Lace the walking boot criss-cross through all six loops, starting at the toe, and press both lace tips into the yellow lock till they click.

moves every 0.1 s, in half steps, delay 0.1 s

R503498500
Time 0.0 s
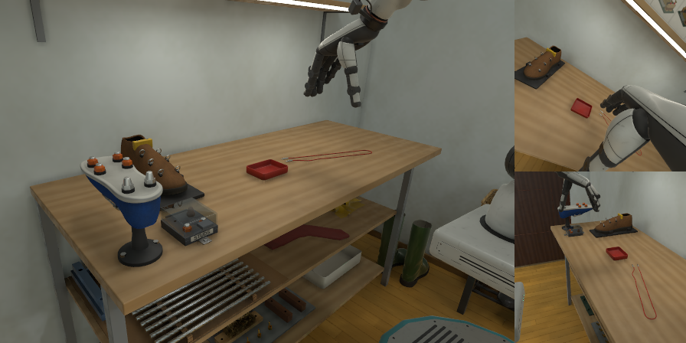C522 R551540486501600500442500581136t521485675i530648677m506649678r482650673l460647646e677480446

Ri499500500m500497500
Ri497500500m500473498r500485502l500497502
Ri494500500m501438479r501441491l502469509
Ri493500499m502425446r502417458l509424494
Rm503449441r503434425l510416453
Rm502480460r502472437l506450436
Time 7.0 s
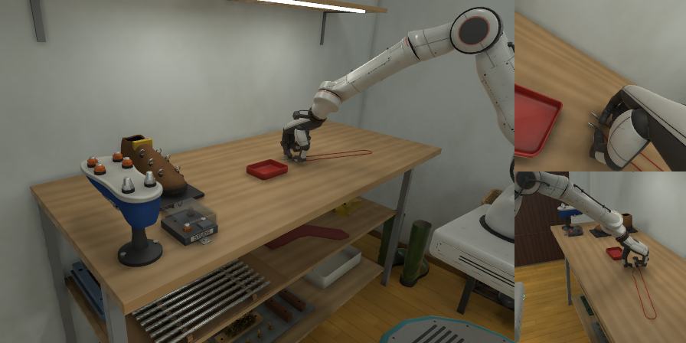C522 R539613558500600500451500587004t525548654i526586656m509561605r486557594l470556584e632496477

Ri499500501
hold
hold
R501496499
R500496500t500504500i500496500
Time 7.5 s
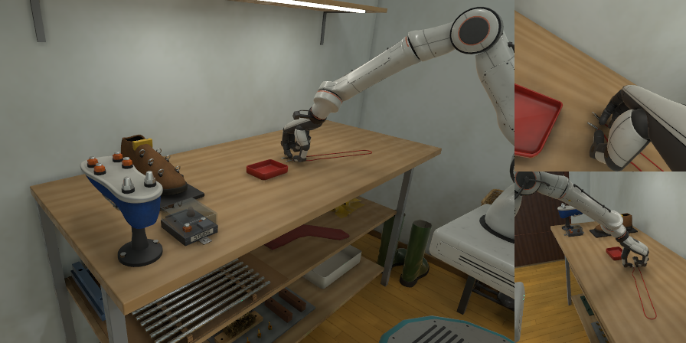C522 R539613558500600500451500587004t525548654i525586657m509561605r486557594l470556584e632496477

R500496500t500505500i501495500
Ri501494499
Rt500503500i501494499
Rt500503500i501495500
Rt500503500i500495500
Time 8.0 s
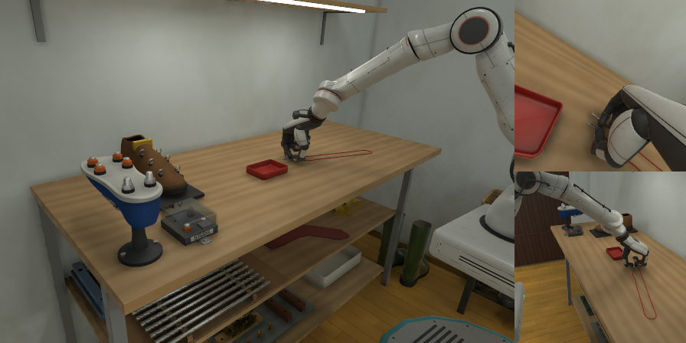C522 R539613558500600500451500587000t525554654i527578657m509561605r486557594l470556584e632496477

Rt500503500i500496500
Rt500504500
Rt500504500
Rt500501499i500497499m500501500r500500499
Rt500501498i501496498m500500496r500501496l500500497
Rm500500495r500500496l500500496
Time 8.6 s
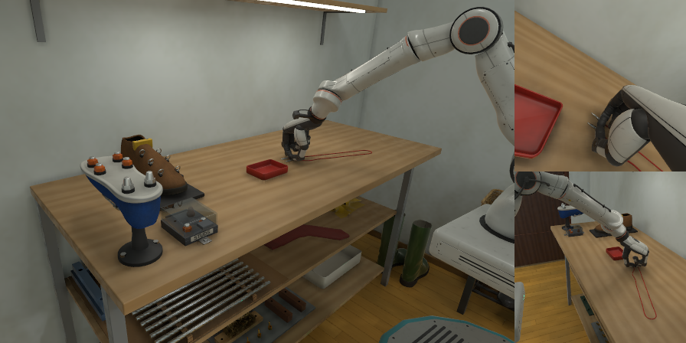C522 R539613558500600500451500587000t524557655i526575657m509562605r486557593l470556584e632496477

Rt500502499m500500495r500500496
R503492500m500500496r500501496l501501497
R503478500
R501466499l500501498
R501462499m500501499
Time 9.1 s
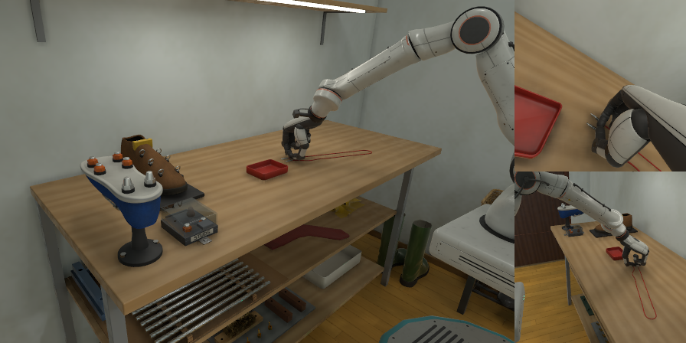C522 R539610558500600500451500587000t524556654i527574657m509562598r486558587l470557579e633495476

R501466499
R503480500i500498499m500500499r500500499
R503492500t500502499
hold
Rl501500500
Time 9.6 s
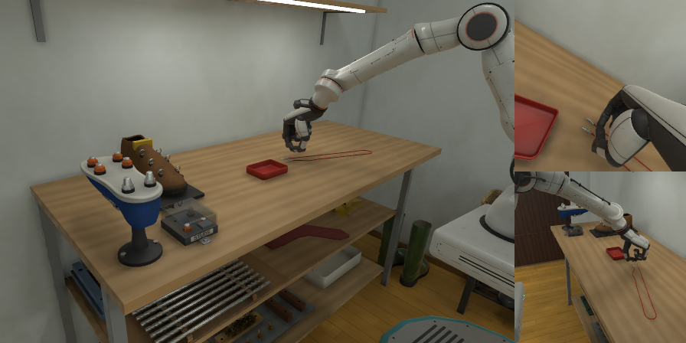C522 R539605558500600500451500587000t524556654i527574657m509562597r486558586l469557578e635494475

R503498497t500501499i500499499
R508496490t500498500i500503500m500500503r500500502l501499502
R511494485t500493500i499509500m500500507r500500503l501498504
R512494481t500491501i499512500m499500508l500499506
R511496485m499499505r500500503l500499503
R508496490t500497500i499504500m500500502r500500503l500500502
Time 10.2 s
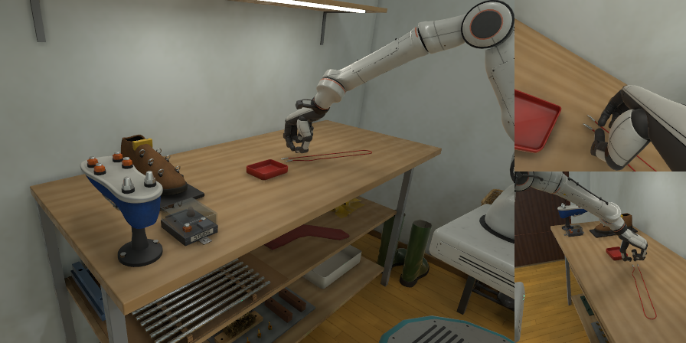C522 R541604554500600500451500587003t524548655i526584656m509562604r486558589l470555583e637492473

Rr500500503
Rr500500503
Rt500501500r500499502
R501500501
R498506504
